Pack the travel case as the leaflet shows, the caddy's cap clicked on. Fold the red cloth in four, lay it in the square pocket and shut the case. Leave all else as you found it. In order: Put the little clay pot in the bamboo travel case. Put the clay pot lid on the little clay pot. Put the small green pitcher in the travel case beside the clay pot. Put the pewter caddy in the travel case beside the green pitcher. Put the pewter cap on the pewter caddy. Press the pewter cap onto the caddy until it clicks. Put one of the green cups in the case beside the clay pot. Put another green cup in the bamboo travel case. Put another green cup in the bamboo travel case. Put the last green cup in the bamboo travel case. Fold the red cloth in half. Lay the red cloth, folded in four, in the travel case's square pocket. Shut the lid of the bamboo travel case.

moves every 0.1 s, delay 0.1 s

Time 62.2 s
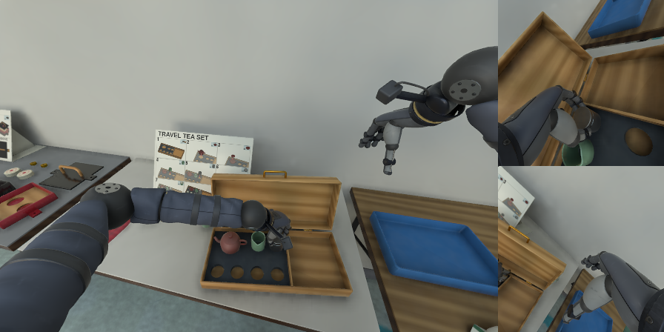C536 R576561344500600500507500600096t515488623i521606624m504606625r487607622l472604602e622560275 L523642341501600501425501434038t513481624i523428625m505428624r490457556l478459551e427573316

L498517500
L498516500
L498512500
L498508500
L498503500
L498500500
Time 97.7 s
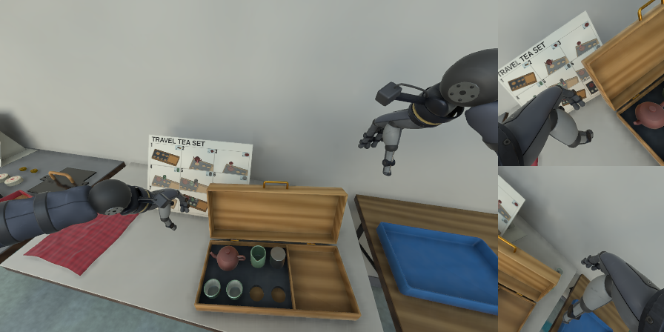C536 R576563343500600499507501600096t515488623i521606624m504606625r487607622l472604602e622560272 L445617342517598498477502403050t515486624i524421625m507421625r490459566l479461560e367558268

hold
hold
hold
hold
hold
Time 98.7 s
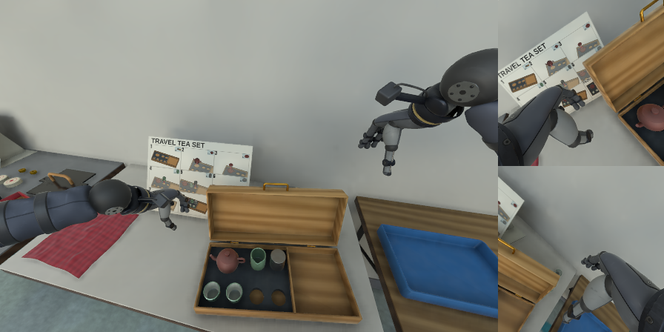C536 R576562344500600500507500600096t515488623i521606624m504606625r487607622l472604602e622560274 L445616343517598499477503403050t515486624i524421625m507421625r490459566l479461560e367558271

Ri501500500r500495501
Rm501500500r500472499l501485506
Ri502500500m502500500r501440477l505454502
Rr502440452l507436478
Rr504464447l506451454
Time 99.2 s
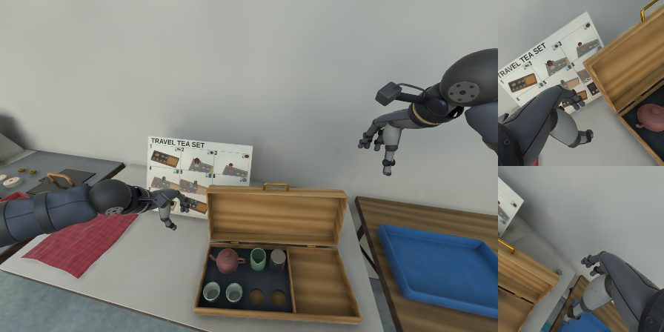C536 R576562344500600500507500600096t515488623i522605624m505606625r486576620l473587609e622560274 L445616342517598499477503403050t515486624i524421625m507421625r490459566l479461560e367558270

Rl504479458
Rr500500487l501499476
hold
Rr500500499
R498501500500500501500l501500498
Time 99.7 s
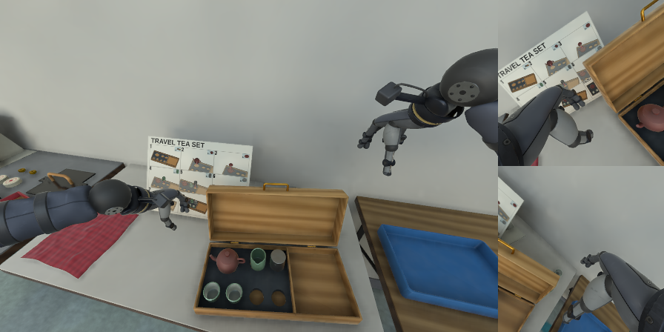C536 R576562344500600500507500600096t515488623i523606624m506606625r490540567l478539561e622560274 L445616342517598499477503403050t515486624i524421625m507421625r490459566l479461560e367558270

R495502500500500504500
R490502500499500508500
R485503499498500511500e502500497
R481504499498500515500e502500497
R477503498497500519500e504502494
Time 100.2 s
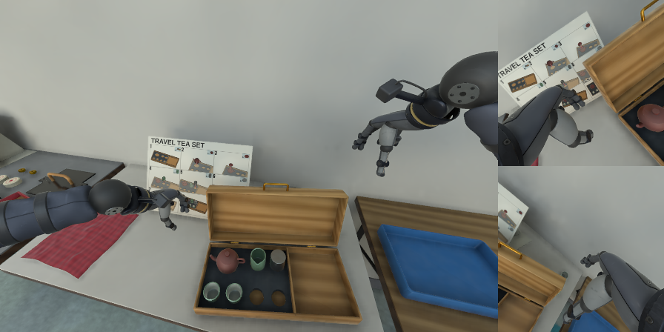C536 R572563344490599499507502600096t515488623i523606624m506606625r490540566l479539560e622561273 L445617342517598499477503403050t515486624i524421625m507421625r490459566l479461560e367558270

R473502497496501522500e503504495
R469498495494502526500e503503495
R467497493491503530500e503507495
R466491493489505533500e504505493
R467485492486506536500e504504493
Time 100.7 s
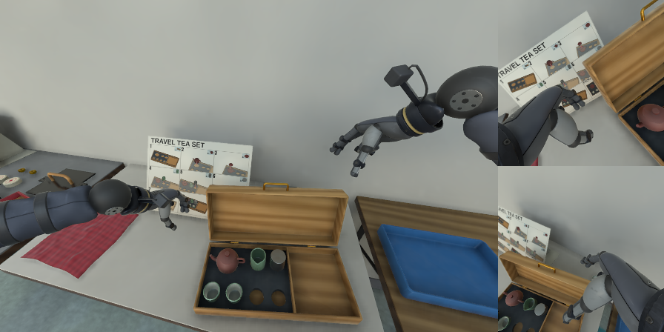C536 R555562342449585491506514599096t515488623i523606624m506606625r490540566l479539560e624563271 L445616342517598499477503403050t515486624i524421625m507421625r490459566l479461560e367558270

R469479492482507540500e505505491
R473473493479509542500e504507492
R479466497475510544500e505506490
R487463501471511546500e505505490
R497459507467511548500e506505488
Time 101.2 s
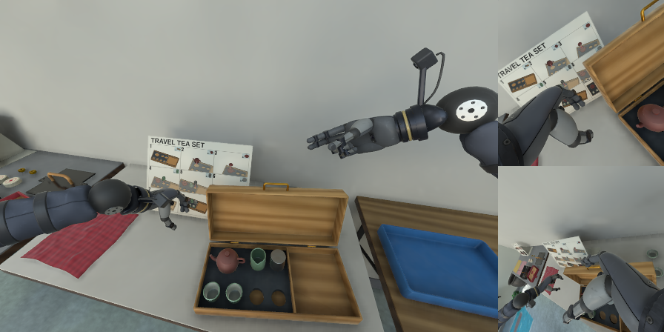C536 R538548338404524484497548588096t515488623i523606624m506606625r490540566l479539560e626565267 L445616342517598499477503403050t515486624i524421625m507421625r490459566l479461560e367558270

R508460513463512549500e505506489
R519463520460512551500e505507488
R530470527458511552500e505506488
R540479533456511552500e505503488
R544488536455509553500e504503490
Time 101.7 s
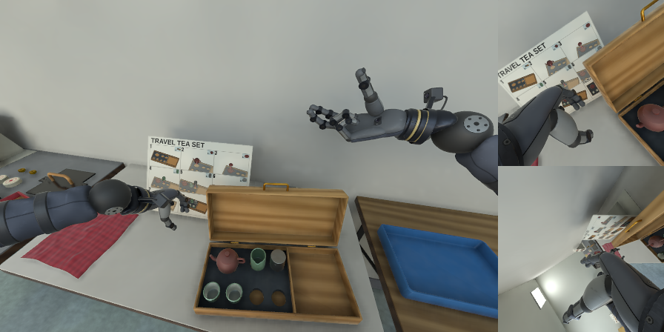C536 R545525348425437520451573548096t515488623i523606624m506606625r490540566l479539560e628568261 L445616342517598499477503403050t515486624i524421625m507421625r490459566l479461560e367558270

R542496534455507554500e502504494
R539506532455506554500
R536518530455505553500
R536533529457506551500
R538547527459508547500
